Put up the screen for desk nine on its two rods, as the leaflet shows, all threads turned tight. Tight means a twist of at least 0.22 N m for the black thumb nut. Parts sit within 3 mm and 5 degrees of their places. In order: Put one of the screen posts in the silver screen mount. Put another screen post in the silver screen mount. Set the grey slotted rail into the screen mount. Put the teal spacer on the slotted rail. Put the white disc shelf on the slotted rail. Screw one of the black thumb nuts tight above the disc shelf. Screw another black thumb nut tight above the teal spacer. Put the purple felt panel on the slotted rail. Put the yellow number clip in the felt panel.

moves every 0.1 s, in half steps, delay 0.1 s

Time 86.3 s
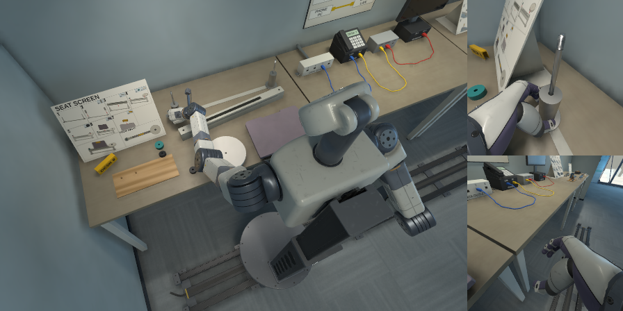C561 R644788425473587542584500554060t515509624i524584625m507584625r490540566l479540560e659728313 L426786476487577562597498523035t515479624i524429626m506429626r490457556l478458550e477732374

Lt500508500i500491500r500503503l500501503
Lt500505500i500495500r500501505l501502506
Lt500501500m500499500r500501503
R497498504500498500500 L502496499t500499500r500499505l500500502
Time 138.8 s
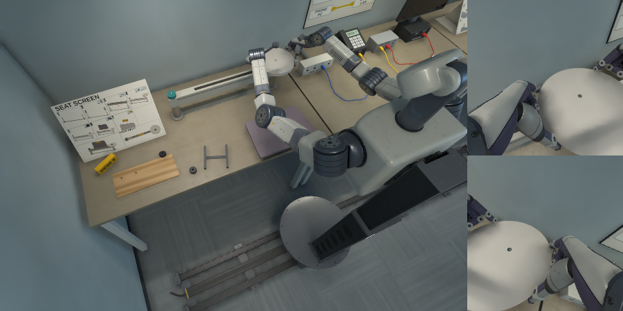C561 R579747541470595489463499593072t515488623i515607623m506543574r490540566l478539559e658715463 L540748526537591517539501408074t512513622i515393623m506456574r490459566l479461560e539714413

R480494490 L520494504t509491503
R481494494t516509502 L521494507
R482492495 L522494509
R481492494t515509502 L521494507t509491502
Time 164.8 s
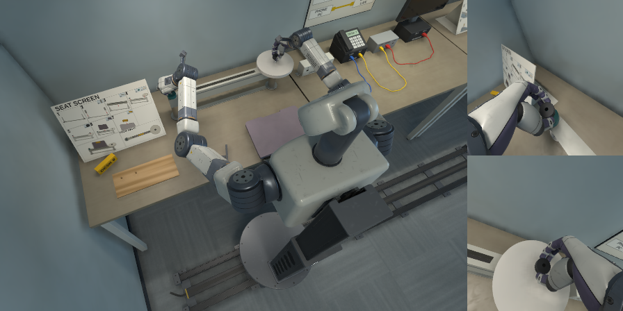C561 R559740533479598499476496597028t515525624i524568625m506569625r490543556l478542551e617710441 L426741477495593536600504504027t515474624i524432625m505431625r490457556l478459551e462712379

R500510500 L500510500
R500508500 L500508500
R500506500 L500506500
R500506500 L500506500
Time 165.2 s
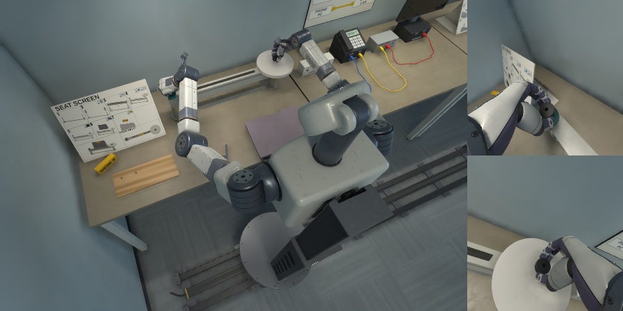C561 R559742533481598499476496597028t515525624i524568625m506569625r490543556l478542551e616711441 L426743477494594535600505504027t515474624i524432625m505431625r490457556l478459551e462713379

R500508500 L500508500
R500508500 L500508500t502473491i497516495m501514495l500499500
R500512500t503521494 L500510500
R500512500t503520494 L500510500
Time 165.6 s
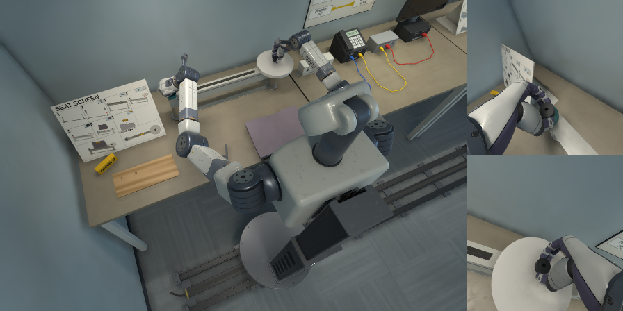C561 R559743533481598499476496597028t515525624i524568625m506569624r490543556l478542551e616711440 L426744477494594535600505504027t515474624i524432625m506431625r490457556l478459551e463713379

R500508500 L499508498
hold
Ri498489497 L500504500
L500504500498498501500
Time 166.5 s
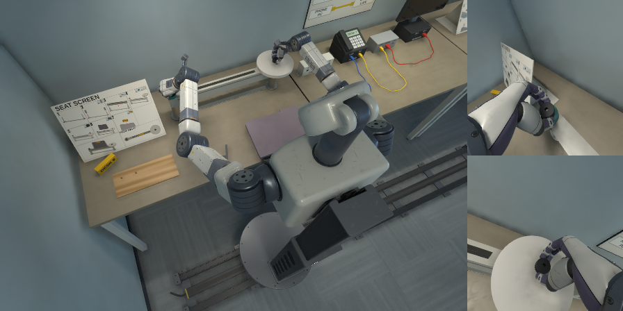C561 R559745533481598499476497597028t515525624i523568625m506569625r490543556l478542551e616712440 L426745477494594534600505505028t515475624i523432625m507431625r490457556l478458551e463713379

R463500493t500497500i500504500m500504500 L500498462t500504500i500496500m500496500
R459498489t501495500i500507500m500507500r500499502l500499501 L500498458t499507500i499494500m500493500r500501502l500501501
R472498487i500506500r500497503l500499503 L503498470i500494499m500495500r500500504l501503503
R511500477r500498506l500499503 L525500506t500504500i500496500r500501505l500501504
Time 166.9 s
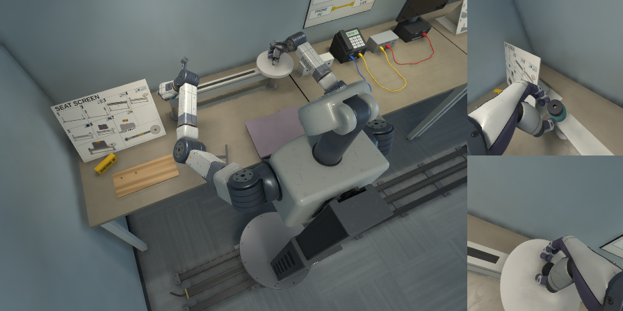C561 R553745532480598499476496597037t515521624i524572625m506573625r490542556l478541551e613712440 L426745471494594534600505505037t515479624i524427626m507427625r490457556l478458551e460717373

R550504469r500499504l501498506 L544500541t500501500i500499500m499499500r500503505l501501506
R575504495r500500503l500500503 L527498569r500503504l501501505
R579504526m499494499r500500502l500500503e539488503 L496498580i501505500r500502503
R553504554m497486498r500500502l500500502 L467498556i501509499r500500502l500500502
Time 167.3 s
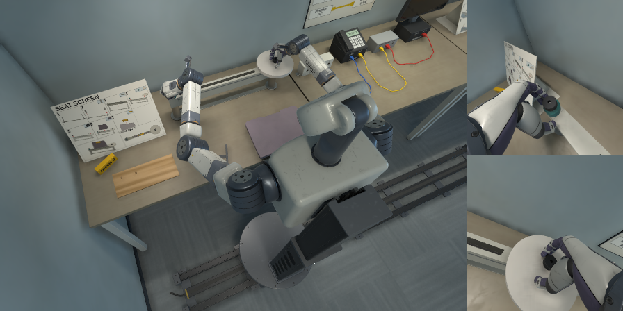C561 R558744528480598500475495597051t515518624i524578626m509588627r490540562l478539557e620716438 L429745476493594534600505506049t515483624i523417626m506421626r490460563l479460557e464715379

R513504565i498491499m499492499r500500502 L446498513i500503499m501505499r500500502
R457498543i499497500m500499500r500500502 L445498464i500500499l500500501e458508465
R420496510r500500502l501500501 L464502431i500499500m500501500r500499501
R423496470t501500500i500501500 L506504426
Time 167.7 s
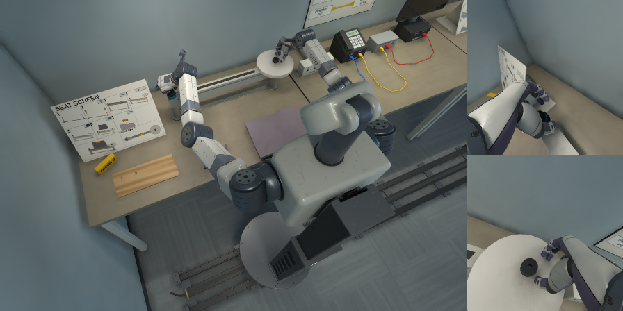C561 R563745540480598498476497597043t514517624i524576625m506574625r490540564l478539559e613707442 L422745481493594534600505505043t515483624i524425625m506424625r490460565l478461559e465708383

R443498441t512505501m500501500 L537502438t493492499m500499500
R491500440t515512501 L554502487t495491499
R544504454t504504500 L554502538t499498500
R574504493t500501500 L532500571
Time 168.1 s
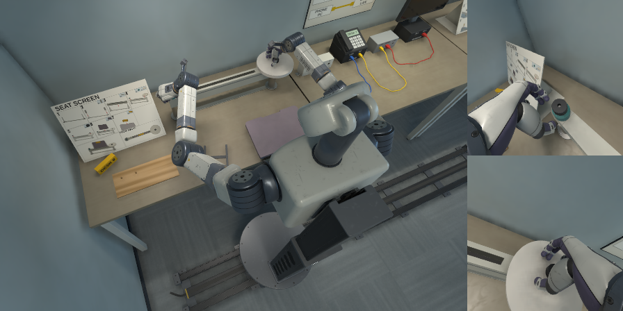C561 R553744530481598499476496597045t515517624i524576625m506576625r490540566l479539559e615713440 L427745470493594535600505505043t514482624i524424625m506424625r490459566l479461559e459718373

R581506530t499499500 L499498580
R556506555t499499500m497487498 L467498556i500508500m500502500
R513504563i498492500m498492499 L448496512i500502500m500505500
R457496543m500499500 L446498462m500501500
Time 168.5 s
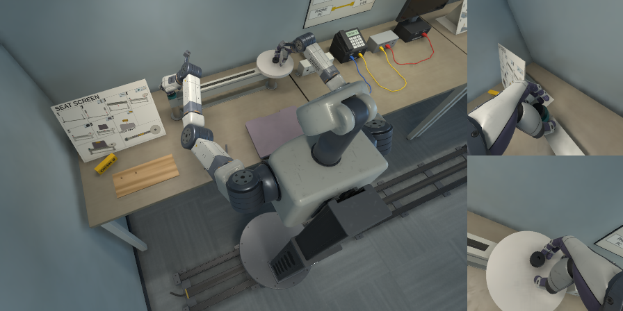C561 R566745534480598499476496597045t516518624i524579625m507577625r490540566l479539559e621712439 L427745484494594534600505505044t514482624i524424625m506422625r490459566l479461559e468708386

R421496512i500499500 L463504429i500499500e439548429
R424496472 L505504427
R443498443t512506501 L537502440
R491502440t514512501 L555504489t495491499
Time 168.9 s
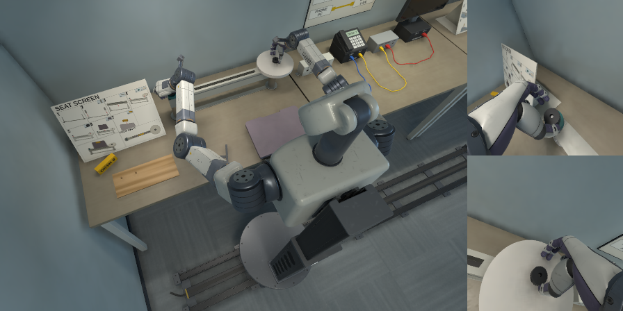C561 R556745537481598498476497597053t504508623i524576625m506576625r490540566l479539559e610707442 L422745473493594534600505505050t518489625i524424625m506424625r490459566l479461559e459715376

R544504454t503504500e578538478 L556504537t499498500
R574504493t499501500 L530498572
R581504530t498499500 L499496580t501501500
R554504556m497487498 L467498556i500508500
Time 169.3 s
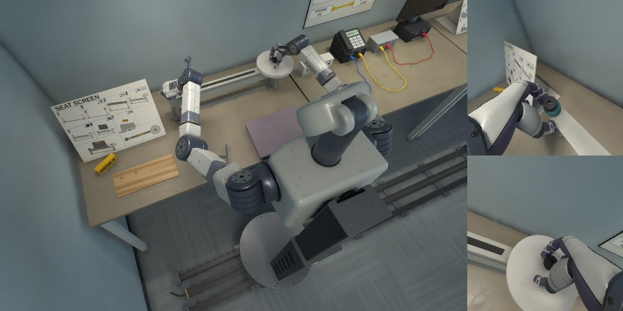C561 R558744528480598500475495597050t516518624i524577625m509588627r490540566l479539559e621715438 L429746476493594534600505506048t514482624i523417625m506421625r490459566l479461559e464714379

R513502563i497492500m498492499 L446498513i500502500m501505499
R456498541m499499500 L447498464m500501500
R421496512i500499500m500501500 L464502431
R426498471i500501500 L506504426e451556426
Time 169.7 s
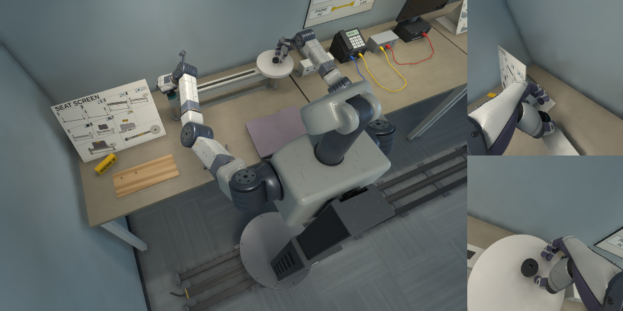C561 R561745540481598498476497597046t509515624i523575626m506575625r490540566l479539559e611706443 L421745479494594534600505504047t519486625i524424625m506424625r490459566l479461559e462712380

R443500443t512506501 L537502440t493492500
R490500438t515512501 L555504489t495491499
R543502455t504504500 L556504537t499498500
R575504495t500501500 L531500569t501500500
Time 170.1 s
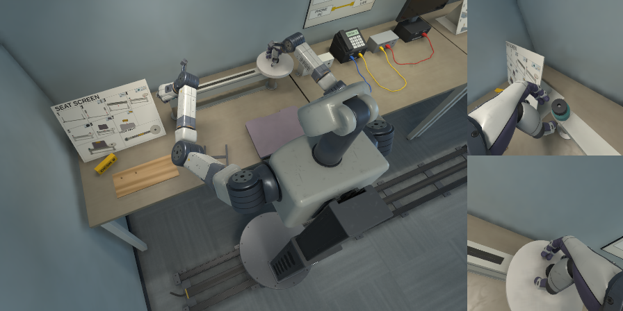C561 R553745530481598499476496597044t515517624i523576626m506576625r490540566l479539559e615713440 L427746470493594535600505505043t514482624i524424625m506423625r490459566l479461559e459718373

R581506530t498499500 L499496580
R557506557m497487498 L467498556i501508500
R515504564i498492499m499492499 L446496513i500502500m501505499
R456496541m500498500 L447498464m500501500
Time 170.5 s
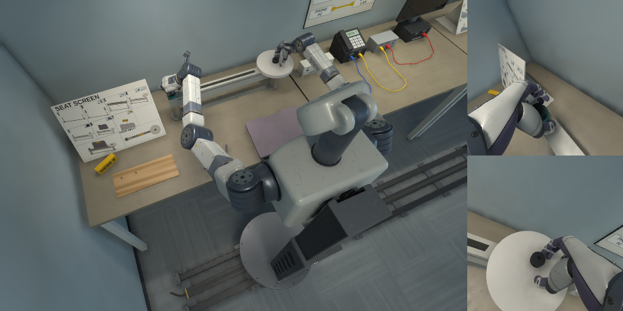C561 R566746534481598499476496597045t515518624i524579626m506577625r490540566l479539559e621712440 L427746484494594534600505505044t515482624i524424625m506423625r490459566l479461559e468708386

R423496515i500499500m500501501 L461502434i500499500
R441496502 L479504448
Rt512506501m500501500 L487502473t493492499
R481500502t516513502 Lt492486499
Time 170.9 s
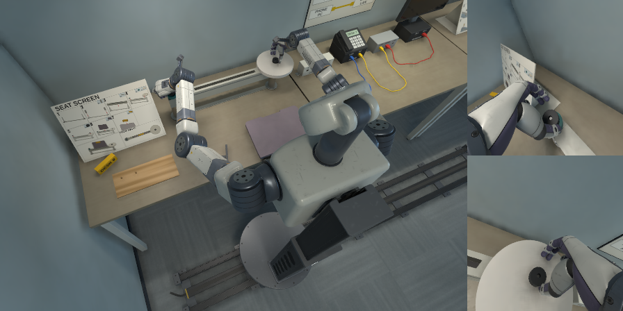C561 R558745539481598498476497597054t501507623i523576625m506576626r490540566l479539559e609705443 L421745475494594535600505504056t521494625i524424625m506424625r490459566l479461559e461713378

Rt518516501 Lt495484499
Rt518521501 Lt498483499
R482500500t516525499 L494508496t501482499
R475500476t508526498 L520508481t504481499e486518476
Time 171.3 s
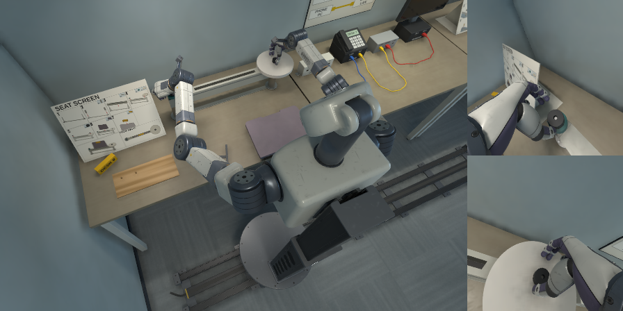C561 R556745538481598498476497597057t516504625i523576625m506576625r490540566l479539559e608705443 L420745474494594535600505504052t510491624i524424625m506424625r490459566l479461559e460714376

R478500451t502518497e542544482 L547504473500500500500t506484499
R513500440t495501500e566546479 L560500500t504494500
R553498454t492491501e576534479 L557498539t502506501
R575502495t492489502 L527498569t501510501
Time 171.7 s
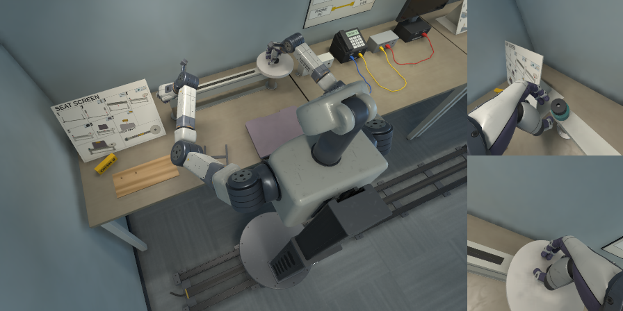C561 R553745530481598499476496597032t523529623i523576625m506576625r490540566l479539559e616713440 L427746471494594535600505505033t514472623i524424625m506424625r490459566l479461559e459718373

R576506534t495492501 L493500581
R551506560m497484498 L464500555i500508499
R511502564i498492500 L448496507t500502500i500502500m501504499
R453494541i500498500m500499500 L449496458m500501500
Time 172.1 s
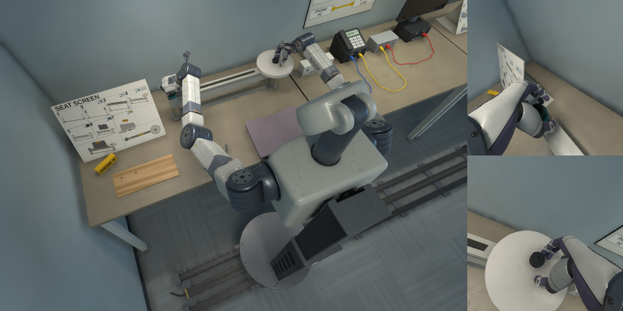C561 R566746534481598499476497597044t515518624i524578626m506577625r490540566l479539559e621712440 L426746484494594534600505504043t515482624i524424625m506423625r490459566l479461559e468708386

R419496508 L467502427
R425498470m500502500 L508504425
R447500441t512506501 L539502443t493492500
R495502440t515512501 L557502494t495492500
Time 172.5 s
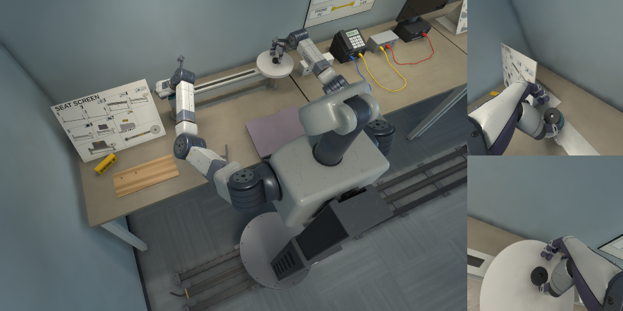C561 R556745537481598498476497597053t504508623i524576626m506576625r490540566l479539559e610707442 L423745473494594535600505504050t518489625i524424625m506424625r490459566l479461559e460715375

R546504458t504504500 L553502541t499498500
R576504496t500501500 L527500574
R580504532t498499500 L495500580t501501500
R553506559m497486498 L465498552i500507500
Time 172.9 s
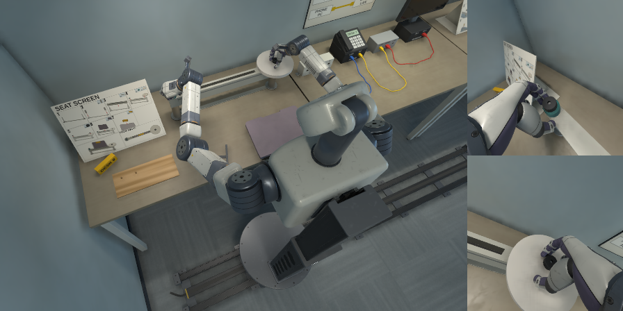C561 R558745528480598500475495597050t517519624i525578626m508588627r490540566l479539559e621715438 L429746477493594534600505506047t514482624i524418626m506421626r490459566l479461559e464715379

R508504563i497492499 L447496506i500501500m501504499
R450496540i499498500m500499500 L449498458m500501500e455514462
R419496506 L468504429
R427496469 L509506427
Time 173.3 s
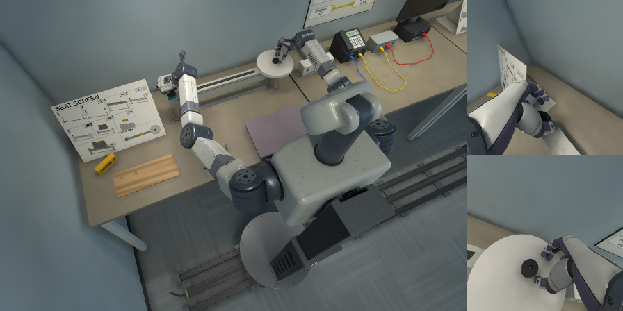C561 R563746540480598498476497597044t513517624i523576625m506575625r490540566l479539559e613707442 L422745481494594534600505504044t517484625i524424626m506424625r490459566l479461559e464709383

R447500441t513506501e527542482 L539502443t493492499
R495502440t515512501 L557502494t495492499
R545504456t504504500 L554502543t499498500
R576502496t499500500 L526500572
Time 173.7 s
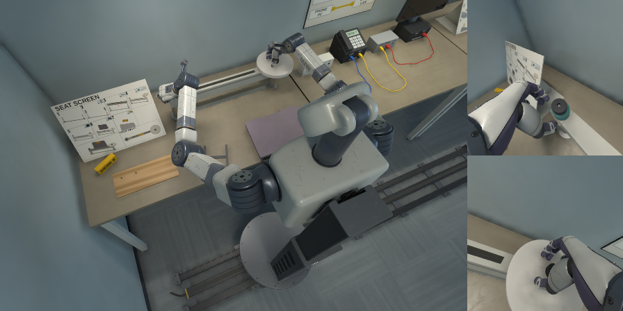C561 R553745530481598499476496597044t516517624i523576626m506576625r490540566l479539559e616713440 L427746470494594535600505505044t515483624i524424626m506424626r490459566l479461559e460718373

R580504532 L495498578
R553506559m497486498 L465500552i500507500
R508504563i498492499 L447498510i500502500m501504499
R450496540m500499500 L448498461
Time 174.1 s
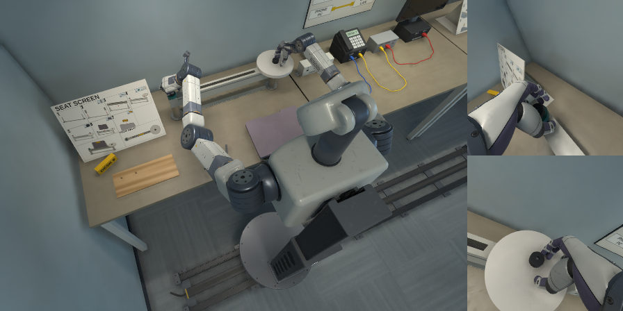C561 R566746534480598499476496597045t515517624i524578626m506577625r490540566l479539559e621712440 L426746484494594534600505504044t514482625i524424626m506423626r490459566l479461559e468708385

R421498507 L468502429i500499500e441548429
R427498469i500501500m501502500 L509504427m500499500e452554428
R447500441t512507501 L539502443t493492499
R495502440t514512501m500501500 L556504493t496492499
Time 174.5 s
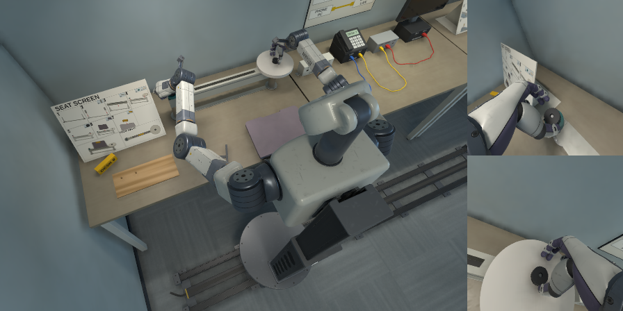C561 R556746537481598498476497597053t505508623i524575625m506576625r490540566l479539559e611707442 L422746473494594535600505504050t518489625i524424626m507424625r490459566l479461559e459715375

R548502457t504504500 L555502540t499498500
R576502496t500501500 L529500573
R580504532t498499500m499494499 L495498580t501501500
R552506557m497486498 L465498552i500507499
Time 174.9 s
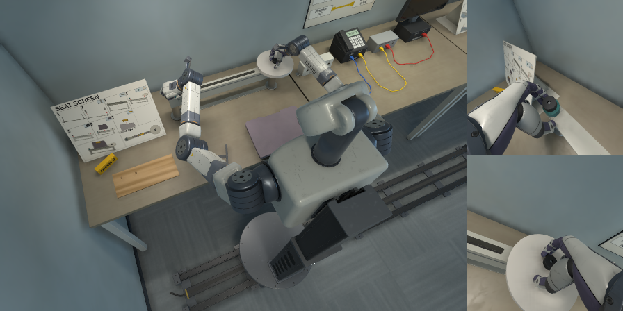C561 R558745528480598500475495597050t517519624i525579625m509588627r490540566l479539559e621715438 L429746476493594534600505506048t514482624i523418626m506420625r490459566l479461559e464714379

R507504561i498492500 L445498506m500504500
R450498540m500499500 L447498459i500501500
R419498508t499500500i500499500 L469504431i500499500
R425498470m500502501 L511504426e452556428
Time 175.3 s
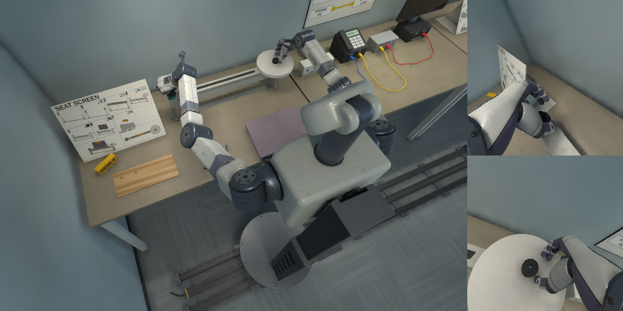C561 R563746539480598498476497597044t514516624i524576626m506575625r490540566l479539559e613707442 L422746481494594534600505504044t517484624i523425625m506424625r490459566l479461559e465709383

R449500440t512508501i500501500m500501500 L539502443t493492500
R497502439t514512501e563548478 L555504494t495492499
R546504458t504504500 L556502542t499498500
R574504497t500501500 L529498573
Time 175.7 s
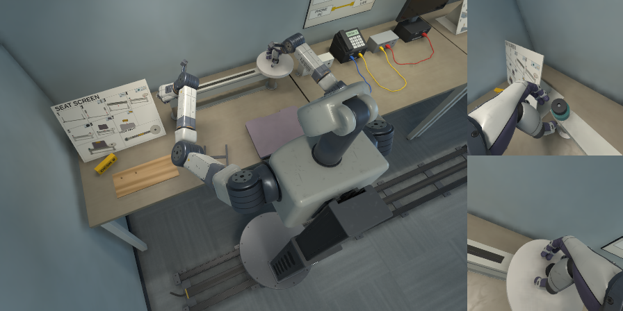C561 R553745530481598499476496597044t515517624i524576625m506576625r490540566l479539559e616713440 L427746470494594535600505505044t515483624i523424625m506424626r490459566l479461559e459718373

R583506524t498499500 L503498579i501504500
R563506525m497487498 L500500555i501508500m501501500
R538504510499504498500i497491499m498488498 Li500502500m501504499
Ri498492499m499497500 Lm501502499
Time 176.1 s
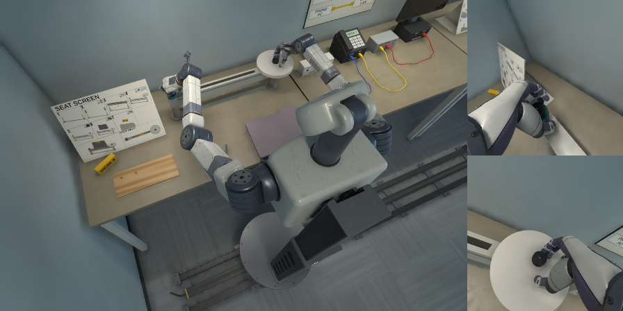C561 R565746531480598499476496597047t516518624i525582626m507578625r490540566l479539559e624713439 L429747484494594534600504505044t515482624i524424625m506423626r490459566l479461559e468709385

Ri499497500m500501501 Li500499500
Ri500500501 Lm500502500
Ri501500500 Lm499501500
R494500521m500501500 L482500500
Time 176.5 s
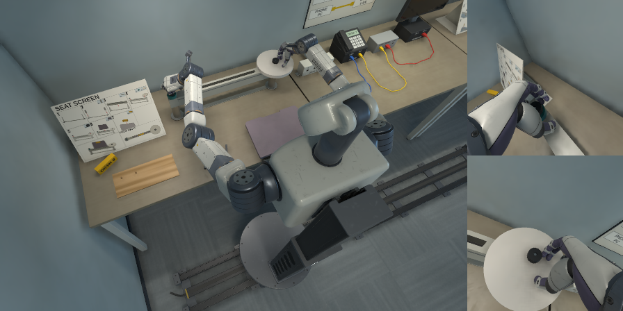C561 R567746531481598499477496597043t515518624i523576625m506575626r490540566l479539559e625714438 L429746484494594534600505504043t515482624i524424625m507424625r490459566l479461559e468709385

R487500551 L450500498m499500500
R463500551i500501500 L439502476
R433500526 L457504443m500499500
R427498487 L496502427e446556426
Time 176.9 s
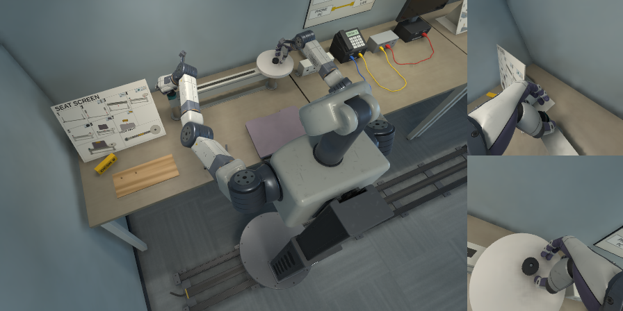C561 R563746539480598499477496597044t515517624i524576625m506576625r490540566l479539559e615707442 L422746482494594534600505504043t515482624i524424625m506424625r490459566l479461559e466708384

R434500450t509506501 L530500428e461552432
R466500434t515510501 L548500466t493489499
R516502441t513509500 L557504517t498496499
R565504478t503502500 L541502558t500499500
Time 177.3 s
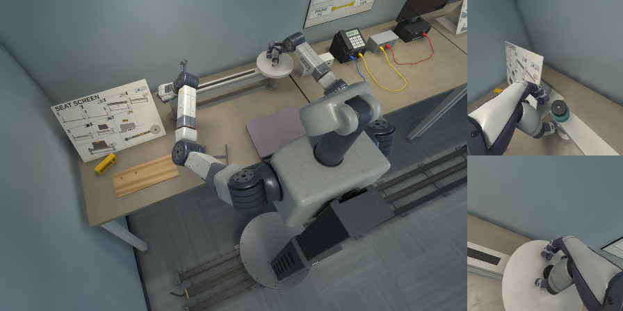C561 R552745531481598500476496597045t514516624i524576625m506576625r490540566l479539559e614711440 L426746470493594535600505505044t515483624i524424625m506424625r490459566l479461559e459718372

R585504514t500499500 L512498581t501501500
R573506549t498498500m498492498 L480498570i501506500
R543506570m497486497 L453500536m501504500
R489500556t499499500i497495500m499494499 L446498484i500501500
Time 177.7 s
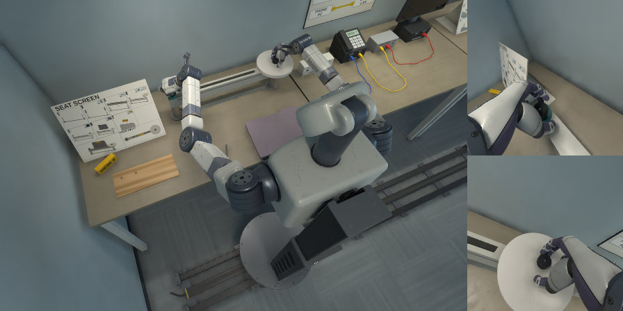C561 R563746532481598499475496597047t516518624i526580626m507580626r490540566l479539559e621713439 L427746482494594534600504505044t515482624i524423625m506422625r490459566l479461559e467709384

R436498524i499499500m499500500 L458498440
R422498486 L488504421e443558423
R432500451 L526502430
R465502432t515506502e546548480 L550500465t492492500
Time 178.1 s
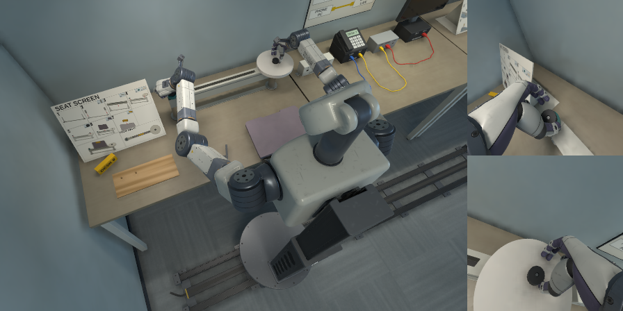C561 R559746539482598499477497597048t499513622i523576625m506575625r490540566l479539559e611706442 L422746476494594535600505504051t524490625i524424625m507424625r490459566l479461559e461714377

R512500437t518508502 L559500516t497496500
R563502474t505502500 L539504557t499499500
R583504515t502499500 L509500582
R574506551m498490498 L479498572
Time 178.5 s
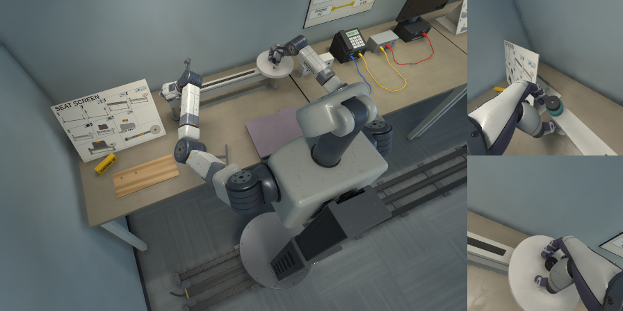C561 R556745527480598500475495597047t515519624i523576625m509585626r490540566l479539559e621714439 L429747474493594534600505506046t515482624i523419626m507424625r490459566l479461559e462716377

R544506572t499499500i499499500m497485498 L455500535
R489502554i498496499m499494499 L447496483
R436498524i500499500m500500501 L456498441
R421498485 L488504424e445554427
